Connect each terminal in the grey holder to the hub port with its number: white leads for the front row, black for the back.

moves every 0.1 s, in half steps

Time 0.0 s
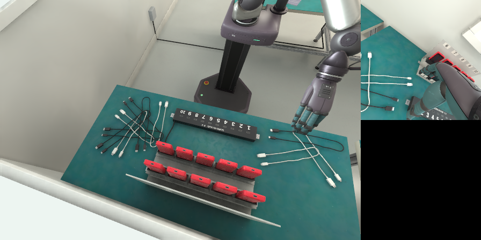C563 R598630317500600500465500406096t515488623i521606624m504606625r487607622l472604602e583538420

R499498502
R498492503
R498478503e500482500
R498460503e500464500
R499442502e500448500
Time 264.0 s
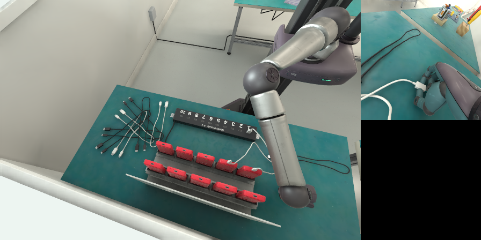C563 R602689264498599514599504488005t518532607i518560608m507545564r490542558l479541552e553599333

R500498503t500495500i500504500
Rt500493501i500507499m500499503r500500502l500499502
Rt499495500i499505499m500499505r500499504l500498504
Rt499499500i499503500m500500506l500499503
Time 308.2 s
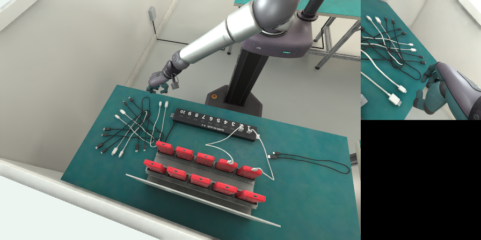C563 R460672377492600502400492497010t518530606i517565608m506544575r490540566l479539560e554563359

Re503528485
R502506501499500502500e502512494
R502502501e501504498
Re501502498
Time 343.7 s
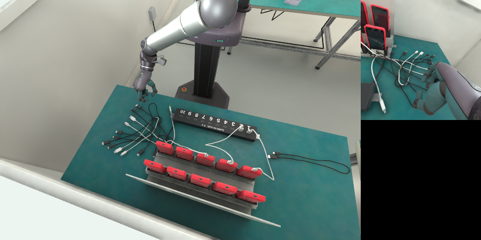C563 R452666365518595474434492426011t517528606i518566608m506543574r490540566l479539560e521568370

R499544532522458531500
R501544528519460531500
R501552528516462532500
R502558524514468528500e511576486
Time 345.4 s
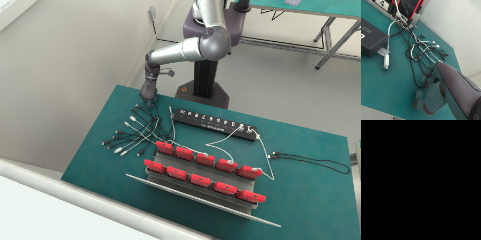C563 R451689372498600491462491408011t517528606i518566608m506543574r490540566l479539560e521592365

hold
Rt500504501i501495500
R500504500
Ri500495500
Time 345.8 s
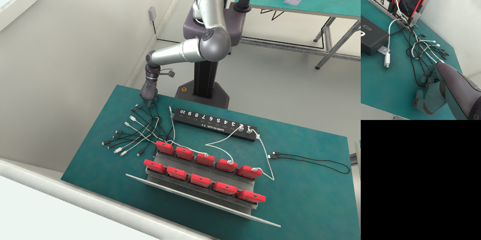C563 R451689372498600492462491408008t518529605i518562608m506543574r490540566l479539560e521593365

Ri500495500
Rt500503501i500495500
Rt500504501i501495500
Rt500504501i501495500
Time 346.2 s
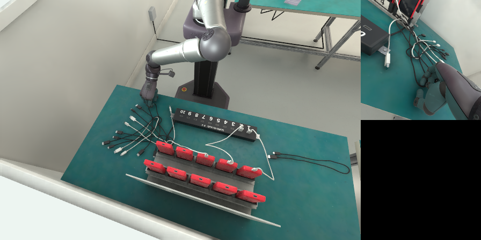C563 R451689373498600492462492408003t517531606i519557608m506543574r490540566l479539560e521593365

Rt500504501i501495500
Rt500504500i500495499
Rt500504501i500495499
Rt500504501i500495499
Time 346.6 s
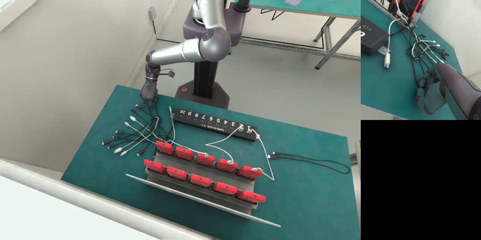C563 R451689372498600491462491408000t517535606i519551608m506543574r490540566l479539560e521593365

Rt500499501i500498500
Rt501503499i501497498m500500499r500500499l500500499
Rt501508497i501494496m500500497r500500497l500500497
Rt502510496i502492494
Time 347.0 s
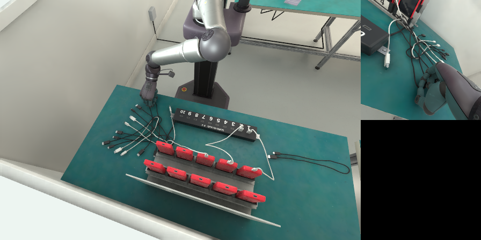C563 R451689372498600491462491408000t518536605i520549607m506543573r490540565l479539559e521593365

Rt501510496m500500497r500500497l501500497
Rm500500497r500500497l501501497
Rm500500497r500500497
Rm500500497r500500497l500500498
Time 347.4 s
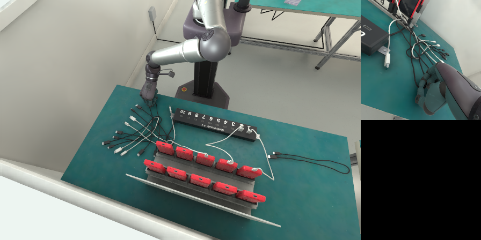C563 R451689372498600491462491408000t517536605i520549607m506544569r490540561l479540555e521593365

Rm500500497r500500497l500500498
Rm500500497l500500498
R499500504500502500500m500500497r500501498l500501498
R493488522500512500500m500500497
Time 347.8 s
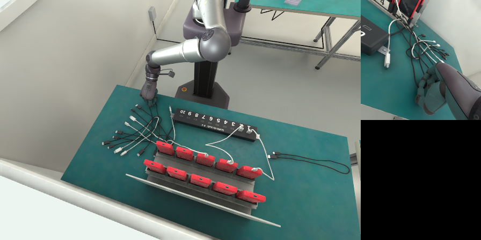C563 R451689372498600491462491408000t517536605i520549607m506544565r490540558l479540552e521593365

R490476544500522500500m500501498r500501498l500501499
R486472559500524500500i502491494m500501498r499501499l500501499
R485474564500520500500t501510496e482492501
R484482565500514500500r500502499
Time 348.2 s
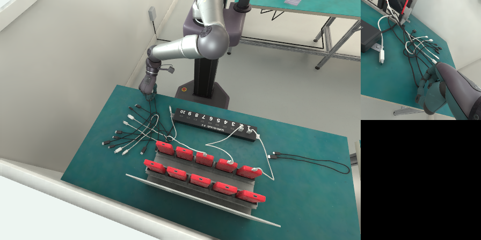C563 R449686380497600492452491413000t517537606i519549608m506545563r490541557l478541551e519590365

R483488567500512500500
R481490573500510500500t502510495
R481492576500510500500i502490493
R480492577500510500500e445522507
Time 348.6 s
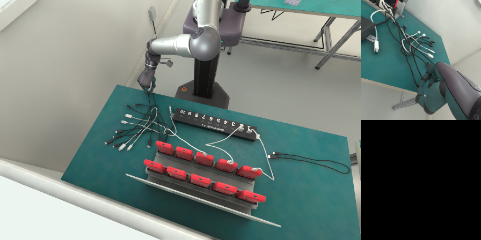C563 R446684391497600492447491416000t517537606i520550608m506545563r490543556l478541551e513592366

R481492573500510500500
R485494554
R492496534
hold
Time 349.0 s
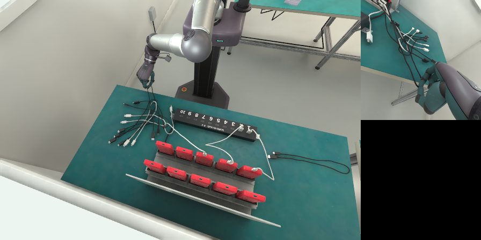C563 R444683399496600492444491418000t517537606i520550608m506545563r490543556l478541551e507594367

hold
hold
hold
hold
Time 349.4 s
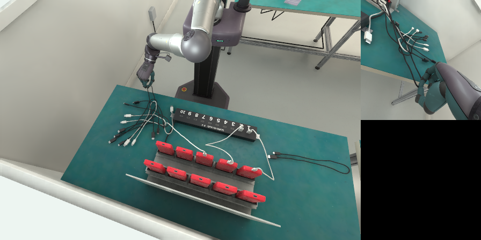C563 R444683399496600492444491418000t517537606i520550608m506545563r490543556l478541551e506595367

hold
hold
hold
hold
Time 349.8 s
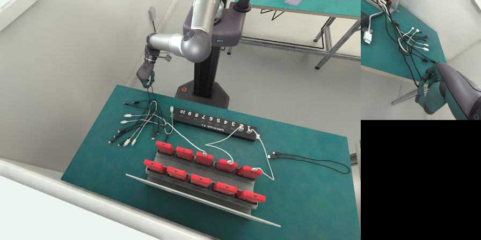C563 R444683399496600492444492418000t517537606i520550608m506545563r490543556l478541551e506595367

hold
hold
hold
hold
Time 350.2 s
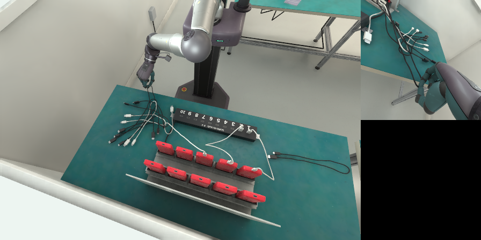C563 R444683399496600492444491418000t517537606i520550608m506545563r490543556l478541551e506595367

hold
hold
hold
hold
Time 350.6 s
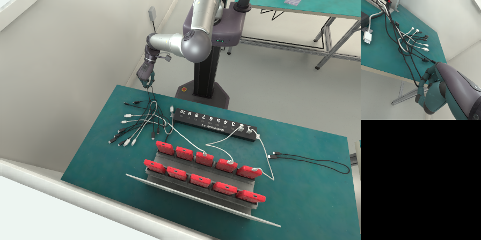C563 R444683399496600492444491418000t517537606i520550608m506545563r490543556l478541551e506595367

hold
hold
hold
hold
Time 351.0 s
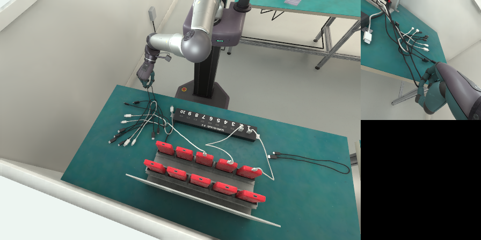C563 R444683399496600492444491418000t517537606i520550608m506545563r490543556l478541551e506595367

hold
R494476491
R490452480
R485430469e529444501
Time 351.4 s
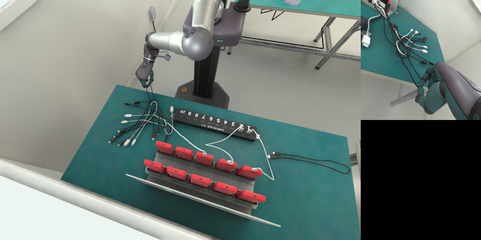C563 R443680397496600492444491418000t517537606i520550608m506545563r490543556l478541551e507592367

R485422467e536438502
R483418465e536440504
R483418463e542438504
R483418463e540440507
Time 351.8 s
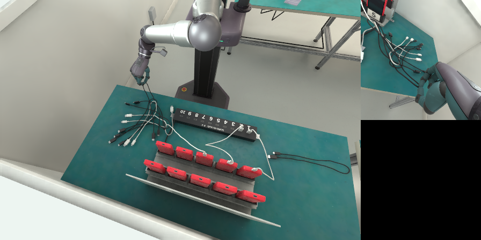C563 R441668391496600492444491418000t517537606i520550608m506545563r490543556l478541551e513583367

R485420459e540442510
R484420458e539444511
R485422457e541446512
R485422457e537450514
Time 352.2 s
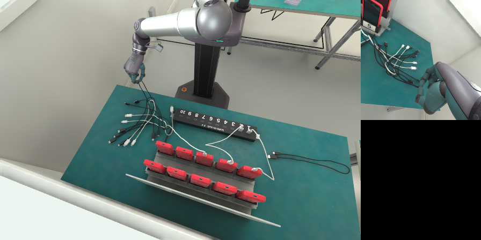C563 R439656385496600492444491418000t517537606i520550608m506545563r490543556l478541551e519574368

R485422457e537452514
R485422457e537456514
R485422457e534460515
R486422455e531462515
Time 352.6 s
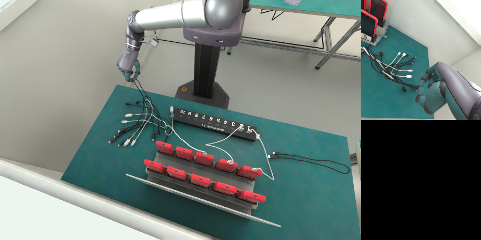C563 R436644378496600492444491418000t517537606i520550608m506545563r490543556l478541551e524567370

R486424458e527466515
R491444468
R493466482
hold
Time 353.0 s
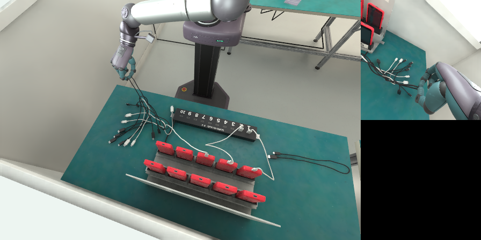C563 R435636373496600492444491418000t517537606i520550608m506545563r490543556l478541551e528563372

hold
hold
hold
hold
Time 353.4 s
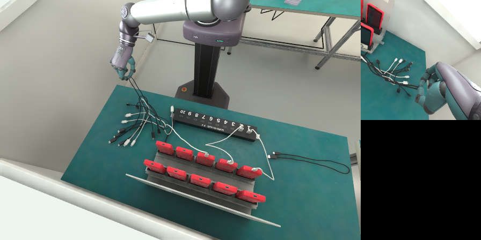C563 R435636373496600492444491418000t517537606i520550608m506545563r490543556l478541551e528563372

hold
hold
hold
hold
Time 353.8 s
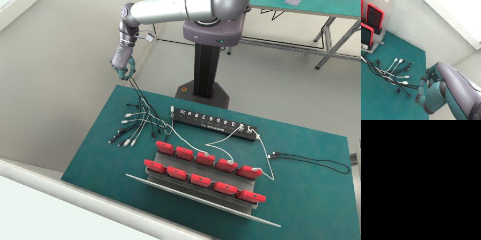C563 R435636373496600492444491418000t517537606i520550608m506545563r490543556l478541551e528563372

hold
hold
hold
hold
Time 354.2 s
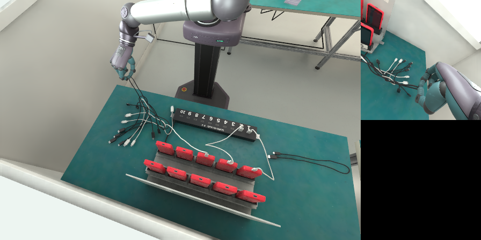C563 R435636373496600492444491418000t517537606i520550608m506545563r490543556l478541551e528563372

hold
hold
hold
R497526515
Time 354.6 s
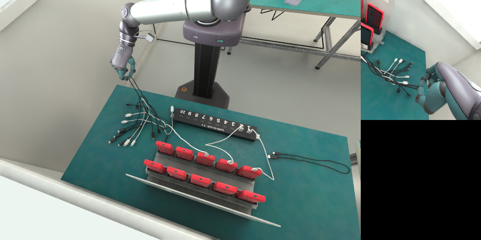C563 R435636373496600492444491418000t517537606i520550608m506545563r490543556l478541551e528563372

R491552528
R486578539e450542483
R482588544e441552482
R484592545e439558482
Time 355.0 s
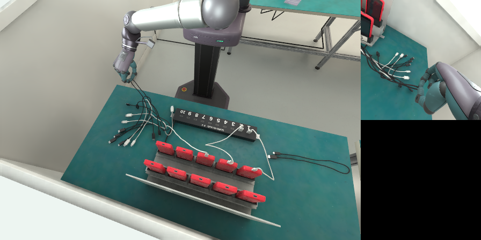C563 R433647378496600492444491418000t517537606i520550608m506545563r490543556l478541551e522567370

R484592545e436560485
R484592545e438564487
R484594543
R486594539
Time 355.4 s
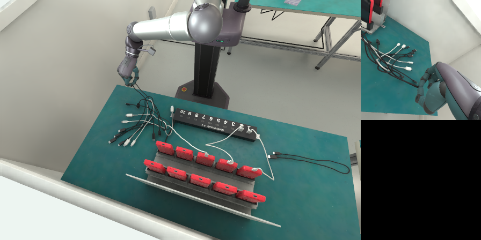C563 R430661384496600492444491418000t517537606i520550608m506545563r490543556l478541551e512577368

R486596537
R486596537e443570500
R485596534e446576502
R485598534e450578503
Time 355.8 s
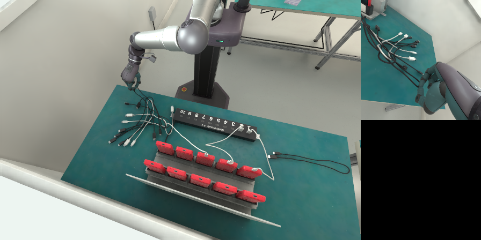C563 R428676389496600492444492418000t517537606i520550608m506545563r490543556l478541551e503587368

R486592532e452572507
R489568524
R494540515
hold
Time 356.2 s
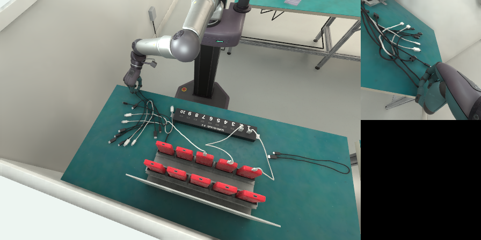C563 R427686392496600492444492418000t517537606i520550608m506545563r490543556l478541551e497596369

hold
hold
hold
hold
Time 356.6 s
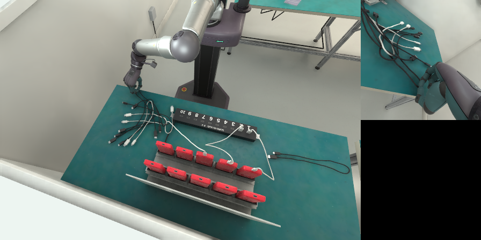C563 R426687392496600492444491418000t517537606i520549608m506545563r490543556l478541551e497596369

Rr499501500
Rt501506496i501495495m500500502r499500501l500500501
Rt500497499i499507498m500499506r500498504l501498503
Rt500490499i498518500m500499510r500499506l501498505
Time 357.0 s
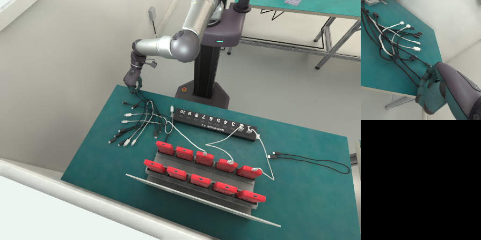C563 R426686392496600492444491418000t517537605i519553606m507544567r490541559l479540553e497596369

Rt500489500i497518500m500499509r500499504l501498507
Rt500490502i498516501
Rt500495501i498510500r500500502l500500503
Ri499507500r500500502
